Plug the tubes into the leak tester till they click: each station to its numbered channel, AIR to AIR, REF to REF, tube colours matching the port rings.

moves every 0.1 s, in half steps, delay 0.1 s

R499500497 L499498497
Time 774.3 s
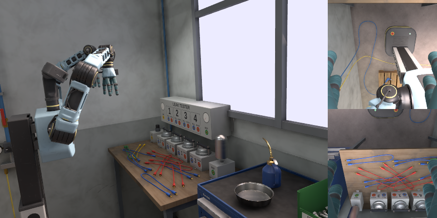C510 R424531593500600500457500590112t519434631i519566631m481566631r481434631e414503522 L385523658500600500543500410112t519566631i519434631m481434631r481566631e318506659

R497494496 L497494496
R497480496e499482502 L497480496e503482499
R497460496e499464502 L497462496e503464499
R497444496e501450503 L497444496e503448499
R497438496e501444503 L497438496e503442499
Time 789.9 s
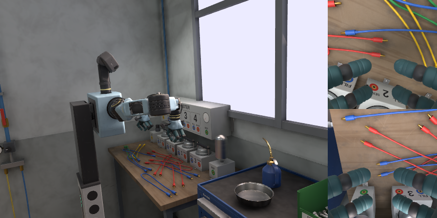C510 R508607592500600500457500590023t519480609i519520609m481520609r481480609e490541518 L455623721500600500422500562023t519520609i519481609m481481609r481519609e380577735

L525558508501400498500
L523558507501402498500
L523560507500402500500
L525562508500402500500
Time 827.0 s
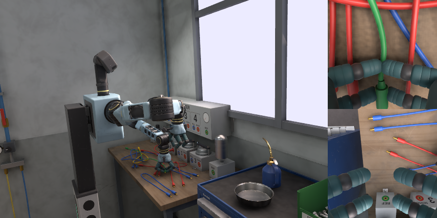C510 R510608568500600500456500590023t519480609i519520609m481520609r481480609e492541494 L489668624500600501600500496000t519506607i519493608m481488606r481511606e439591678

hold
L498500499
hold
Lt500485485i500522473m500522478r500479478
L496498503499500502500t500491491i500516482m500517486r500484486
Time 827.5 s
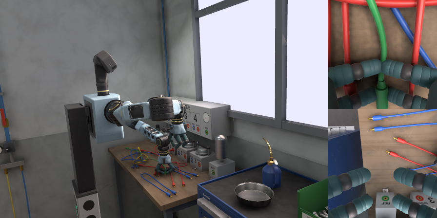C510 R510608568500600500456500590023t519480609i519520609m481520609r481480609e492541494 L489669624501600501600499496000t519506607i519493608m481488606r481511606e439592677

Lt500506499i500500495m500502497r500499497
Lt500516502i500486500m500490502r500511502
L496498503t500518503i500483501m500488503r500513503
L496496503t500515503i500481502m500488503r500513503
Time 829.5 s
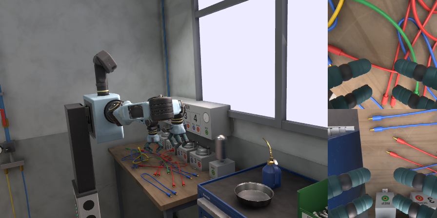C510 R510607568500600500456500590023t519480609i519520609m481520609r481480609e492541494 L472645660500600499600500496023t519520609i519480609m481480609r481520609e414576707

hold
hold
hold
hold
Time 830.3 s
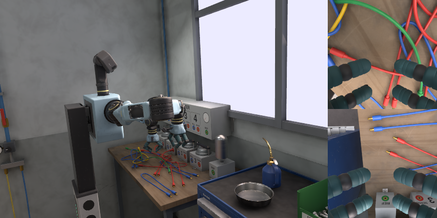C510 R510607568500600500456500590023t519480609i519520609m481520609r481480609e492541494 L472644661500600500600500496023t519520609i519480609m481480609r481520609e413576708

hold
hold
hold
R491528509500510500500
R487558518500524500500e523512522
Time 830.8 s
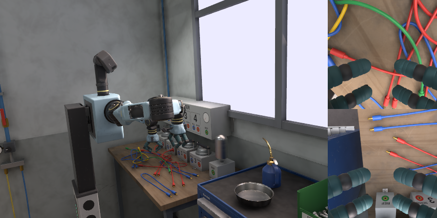C510 R510608568500600500457500590023t519480609i519520609m481520609r481480609e492541494 L471645661500600500600500496023t519520609i519480609m481480609r481520609e413576708

R482576524500548500500e529516532
R482576527500570500500 Le504494502
R482568523501586498500
R483560521499594497500 L497498501
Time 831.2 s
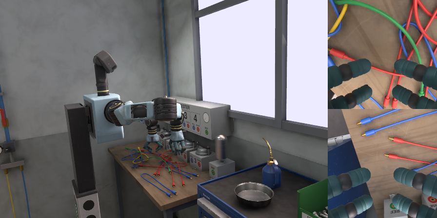C510 R508619572499600500481500598023t519480609i519520609m481520609r481480609e496543498 L471645661500600500600500496023t519520609i519480609m481480609r481520609e413576708

R485556517501596498500e521526526
R485554517500596500500e520532523
R488552516500596500500e518532522
R488550516500596500500e519524529
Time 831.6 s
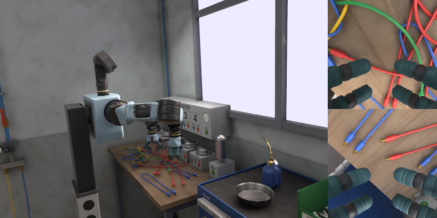C510 R506628575500600500532500595023t519480609i519520609m481520609r481480609e500546503 L471644661500600500600500496023t519520609i519480609m481480609r481520609e413575708

R488550516501596498500
R488550516501596498500
R488552516501596498500
R487554518501596498500
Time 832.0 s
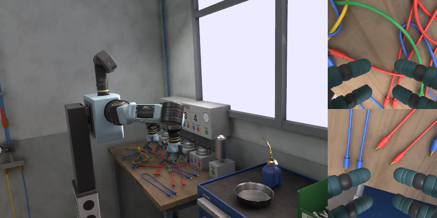C510 R505636577500600500574500567023t519480609i519520609m481520609r481480609e502550507 L471645661500600500600500496023t519520609i519480609m481480609r481520609e413575708

R486560520501596498500
R482566523501594498500e518532540
R482574524500576500500
R482576524500554500500
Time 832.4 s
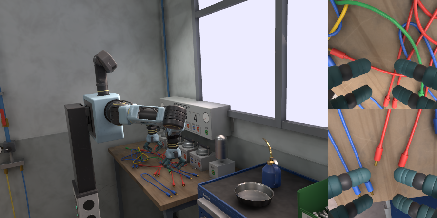C510 R503645581500600500598500522023t519480609i519520609m481520609r481480609e505555512 L471645661500600500600500496023t519520609i519480609m481480609r481520609e413575708

R487556518500530500500
R490532511
R496512505501506498500
hold
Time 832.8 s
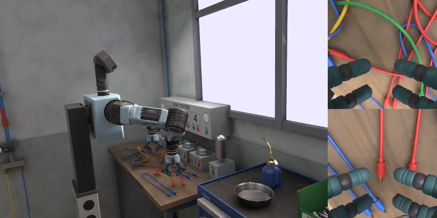C510 R501654584500600500600501504023t519480609i519520609m481520609r481480609e507560518 L471645661500600500600500496023t519520609i519480609m481480609r481520609e413575708

hold
hold
R497520505498500499500
R496542513496502500500
R497560521
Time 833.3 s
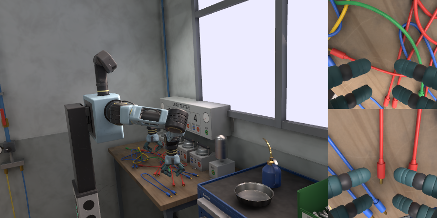C510 R501655584500600500600500503023t519480609i519520609m481520609r481480609e507560519 L471644661500600500600500496023t519520609i519480609m481480609r481520609e413575708

R496566522496504500500
R497564516496502498500e504534546
R497556507e501528534
R497546501e499522524
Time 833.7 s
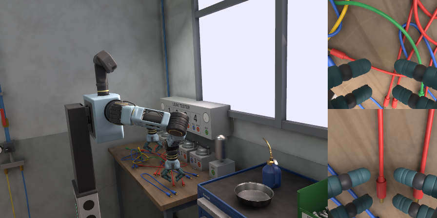C510 R501665587500600497600500502023t519480609i519520609m481520609r481480609e508566526 L471645661500600500600500496023t519520609i519480609m481480609r481520609e413575708

R499534497
R499522497
Rt500504501i500496501m500495500r500505500
Rt500504501
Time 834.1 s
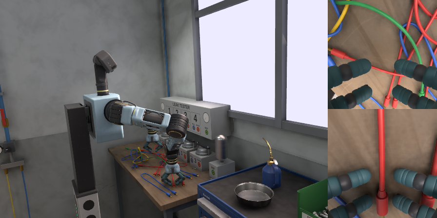C510 R500670588500600497600500502023t519481608i519520608m481520609r481480609e508568529 L471644661500600500600500496023t519520609i519480609m481480609r481520609e413575708

Rm500495500r500505500
Rt500503502i500497502m500496501r500504501
Rt500503502i500497502m500496501r500504501
Rt500503502i500497502m500501501r500499501
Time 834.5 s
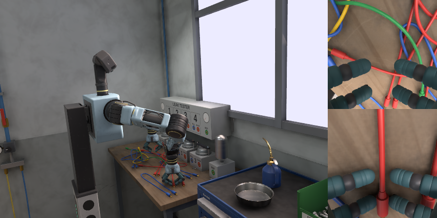C510 R500670588500600498600500502013t519485607i519515607m481514608r481486608e508569529 L471645661500600500600500496023t519520609i519480609m481480609r481520609e413575708

Rt500503502i500497502
Rt500503502i500497502
Rt500503502i500497502
Rt500503502i500497502
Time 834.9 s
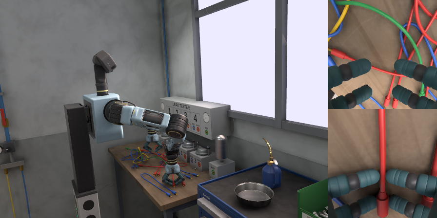C510 R500670588501600498600499502004t518490607i519511607m481514608r481486608e508569529 L471645661500600500600500496023t519520609i519480609m481480609r481520609e413575708

Rt500503502i500497502
Rt500501500i500497499m500496498r500504498
Rt500508493i500486489m500484488r500516488
Rt500514486i500479478m500477477r500523477
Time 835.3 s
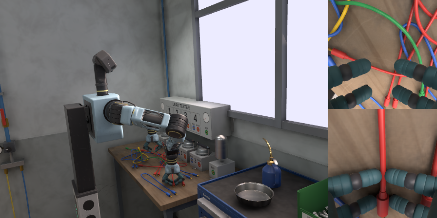C510 R500670588501600498600499502002t518492608i519510608m481515608r481486608e508569529 L471644661500600500600500496023t519520609i519480609m481480609r481520609e413575708

Rt500516486i500477476m500476475r500523475
Rt500515487r500522476
Ri500478478m500477477r500522477
hold
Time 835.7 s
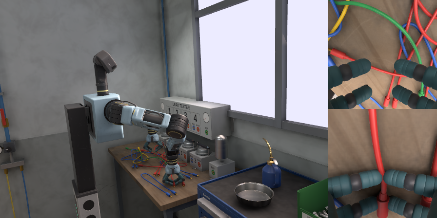C510 R501670588501600497600499502000t518493605i519509605m481512606r481489606e508569529 L471644661500600500600500496023t519520609i519480609m481480609r481520609e413575708

hold
R496470498
R492434503499498502500
R478402532499484502500
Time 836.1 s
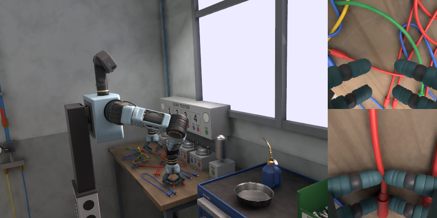C510 R500669588500600497600500502000t518492606i519508606m481512607r481489606e508569529 L471645661500600500600500496023t519520609i519480609m481480609r481520609e413575708

R456396563499468502500m500477476e516454541
R434418599498448499500
R420448624498434499500
R413474638498424499500
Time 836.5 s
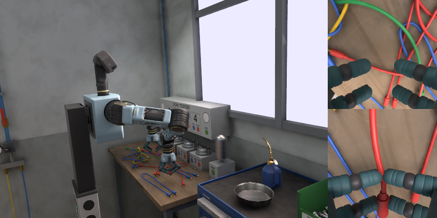C510 R494655597501600497598500519000t518492606i519508607m481512607r481489606e510563532 L471644661500600500600500496023t519520609i519480609m481480609r481520609e413575708

R409490643499416502500e483512659
R408496644500410500500i500478476e467514660
R412498640502404501500e455510652
R444498629502402501500
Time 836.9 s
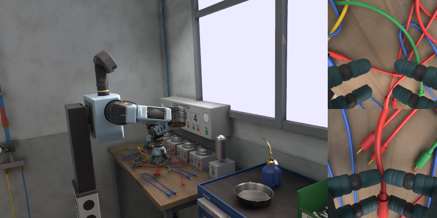C510 R481653620503600496580500560000t518492606i519508607m481512607r481489606e509564556 L471644661500600500600500496023t519520609i519480609m481480609r481520609e413575709

R486498607502400501500
R547500554502400501500
R598500500502402501500
R634500456502402501500
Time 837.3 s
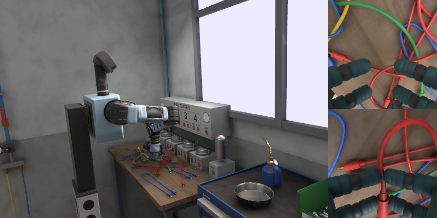C510 R479653635504600498538501592000t518492606i519508607m481512607r481489606e503565572 L471645662500600500600500496023t519520609i519480609m481480609r481520609e413575708

R651500435502404501500e536476415
R655500428502410501500e532476415
R654504430501416498500e523482425
R651516440501426498500
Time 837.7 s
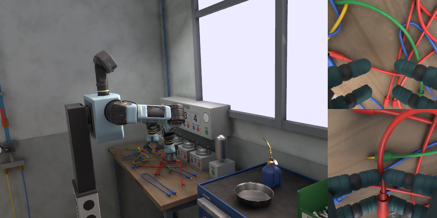C510 R503653626504600501489500599000t518492606i519508607m481512607r481489606e508561561 L471644661500600500600500496023t519520609i519480609m481480609r481520609e413575708

R643530452501436498500
R618548473500454500500
R591556491501470498500
R555546502
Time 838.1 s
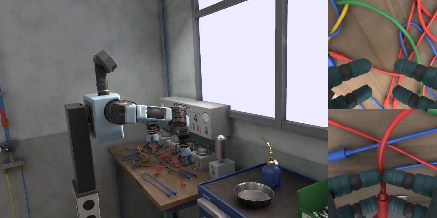C510 R524658620503600502458499591000t518492606i519508607m481512607r481489606e510563553 L471645661500600500600500496023t519520609i519480609m481480609r481520609e413575708

hold
hold
hold
R498500499
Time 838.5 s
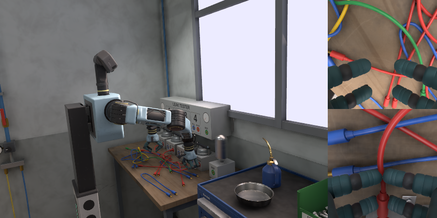C510 R529663620504600503454500589000t518492606i519508607m481512607r481489606e508568556 L471645661500600500600500496023t519520609i519480609m481480609r481520609e413575708

hold
hold
R504496502497500501500
R506494505
R512494508
